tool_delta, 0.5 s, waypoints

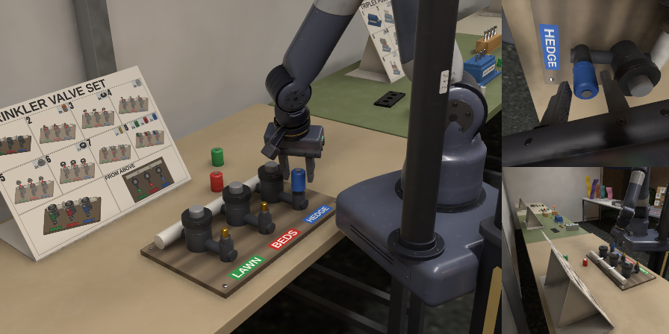R 72 553 1073, 9 95 30, -96 0 30, 40. Base. Camera 646, -2 44 90, 100 5 0

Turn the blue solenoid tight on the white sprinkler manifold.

R500500504499533496500 B500500500
